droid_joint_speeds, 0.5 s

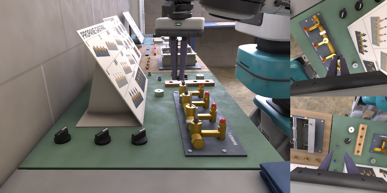R joints 121 66 -104 122 -71 96 -124, 360 -280 147, 0 0 -100, 1 100 0, 47. L joints 98 33 -84 117 101 -95 -22, 366 95 116, 1 -1 -100, 96 -29 1, 11. Torso joints 294. Base. Camera 431 757 316, 5 -93 -37, -100 -4 -3

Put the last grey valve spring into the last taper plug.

[0.00, 0.00, 0.00, 0.00, 0.00, 0.00, 0.00, 0.64, 0.05, 0.57, 0.08, 0.34, 0.11, -0.08, -0.25, 1.00, 0.000, 0.000, 0.000, 0.000]
